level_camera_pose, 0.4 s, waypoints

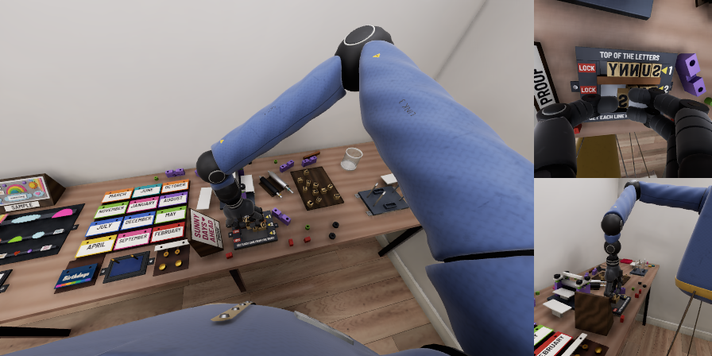R -80 688 355, 17 98 4, 96 -18 20, 12, tips 0 -18 158, 15 16 160, -15 16 160. Base. Camera 756, 0 74 67, 100 0 0
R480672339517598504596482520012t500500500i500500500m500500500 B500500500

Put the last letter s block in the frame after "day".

R480673339517598504596483520000t500503498i500498499m500497499
